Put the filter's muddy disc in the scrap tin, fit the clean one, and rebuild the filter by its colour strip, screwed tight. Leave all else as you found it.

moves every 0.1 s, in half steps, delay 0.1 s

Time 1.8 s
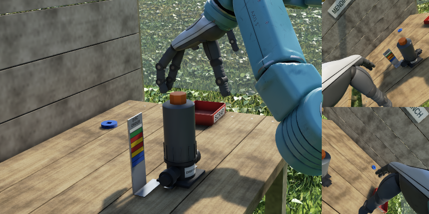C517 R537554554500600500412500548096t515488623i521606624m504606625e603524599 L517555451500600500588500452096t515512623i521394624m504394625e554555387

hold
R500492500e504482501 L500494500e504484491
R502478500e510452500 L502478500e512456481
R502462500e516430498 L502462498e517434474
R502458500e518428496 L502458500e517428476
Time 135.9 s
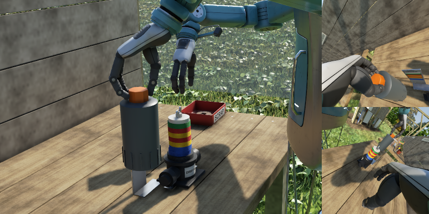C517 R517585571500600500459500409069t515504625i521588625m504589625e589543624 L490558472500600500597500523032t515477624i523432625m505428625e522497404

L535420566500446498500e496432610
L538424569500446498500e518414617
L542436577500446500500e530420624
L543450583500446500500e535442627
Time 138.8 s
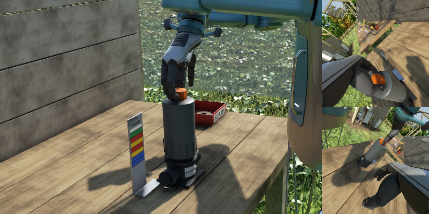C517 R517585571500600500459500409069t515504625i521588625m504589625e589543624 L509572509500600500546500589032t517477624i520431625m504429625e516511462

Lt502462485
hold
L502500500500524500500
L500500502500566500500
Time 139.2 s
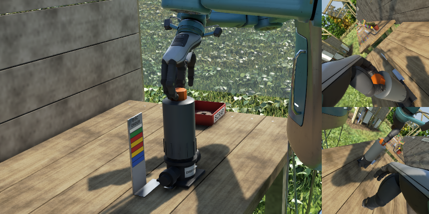C517 R517585571500600500459500409069t515504625i521588625m504589625e589543624 L509572509500600500548500588032t517477624i520431625m504429625e516511462

L502500502498600500500e484496448
L503500503498610500500
L502500502500612500500t501462485i500524492
L504498501500612500500e488476412
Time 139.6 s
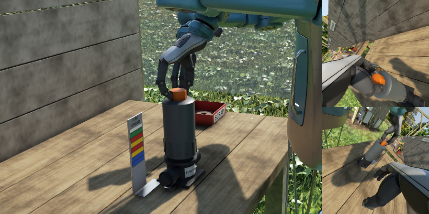C517 R517585571500600500459500409069t515504625i521588625m504589625e589542624 L510572510500600500593500537032t517477624i520431625m504429625e514509453

L504500499500612500500
L504500499500612500500e499486398
L503500497500612500500
L505500497500612500500e511498405
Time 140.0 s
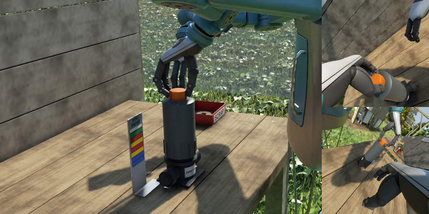C517 R517585571500600500459500409069t515504625i521588625m504589625e589543624 L511572510500600500591500458032t516477624i521431625m504429625e512505434

L503500495500604500500
L503502495500592498500e514486444
L503502495500584498500
L501502496500578498500
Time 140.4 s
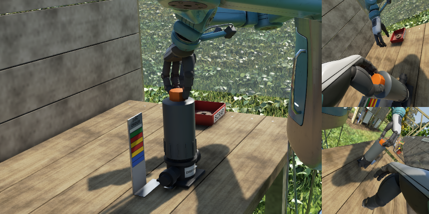C517 R517585571500600500459500409069t515504625i521588625m504589625e589542624 L512572509500600499541499409032t516477624i522431625m504428625e515504418

L499502496500572500500e499516488
L499500496500570500500e492554494
L499500496500576498500e488594501
L497500497500586498500e488600519
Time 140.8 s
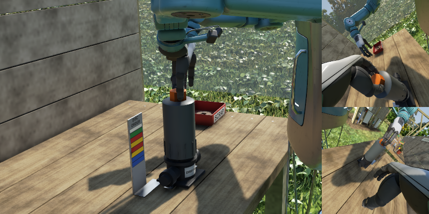C517 R517585571500600500459500409069t515504625i521588625m504589625e589543624 L512572509499600499489499401032t515477624i522431625m504428625e515507415

L497502495500596498500
L497502495500604500500
L497502497500610500500
L495502497500612500500e493506604
